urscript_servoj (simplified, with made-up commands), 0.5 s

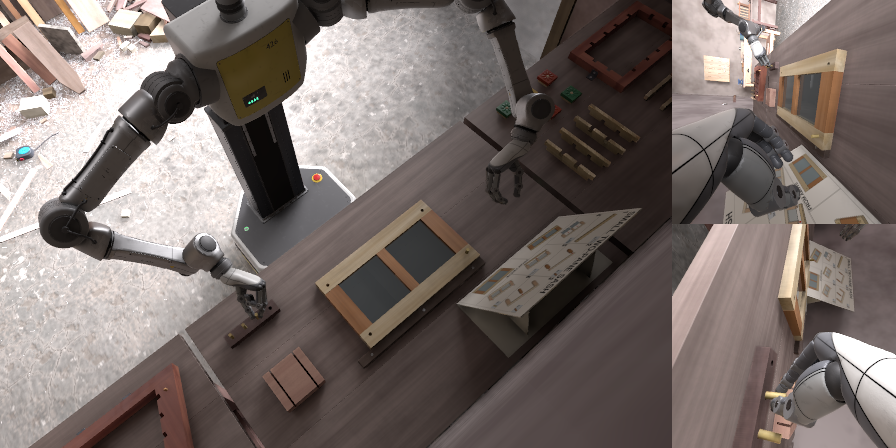R joints 17 79 -74 114 -52 -38 64, 495 -380 46, 65 -40 -64, 55 83 4, 0, tips 17 41 134, 18 61 136, 7 48 74, -11 43 66. L joints 71 70 -106 76 5 42 9, 719 335 175, 66 -24 -71, 34 94 0, 30, tips 15 -27 134, 25 -73 135, 6 -74 135, -11 -74 131. Torso joints 785. Base. Camera 1029 -380 1388, -40 23 -89, 62 78 -8
right: servoj([0.2933, 1.3836, -1.2926, 1.9904, -0.9040, -0.6558, 1.1189])
right: rq_move(255)
right: set_thumb([0.017, 0.041, 0.134])
right: set_index([0.018, 0.061, 0.136])
right: set_middle([0.007, 0.048, 0.074])
right: set_ring([-0.011, 0.043, 0.066])
left: servoj([1.2406, 1.2220, -1.8574, 1.3198, 0.0908, 0.7307, 0.1516])
left: rq_move(180)
left: set_thumb([0.015, -0.027, 0.134])
left: set_index([0.025, -0.073, 0.135])
left: set_middle([0.006, -0.074, 0.135])
left: set_ring([-0.011, -0.074, 0.131])
set_torso([0.785])
set_base([0.000, 0.000, 0.0000])

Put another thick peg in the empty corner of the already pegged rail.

right: servoj([0.3080, 1.4288, -1.2881, 2.0543, -0.8507, -0.6640, 1.0828])
right: set_thumb([0.019, 0.056, 0.128])
right: set_index([0.020, 0.045, 0.130])
right: set_middle([0.007, 0.048, 0.068])
right: set_ring([-0.011, 0.044, 0.062])
left: set_thumb([0.014, -0.026, 0.134])
left: set_ring([-0.011, -0.075, 0.131])
set_base([0.000, 0.000, -0.0001])
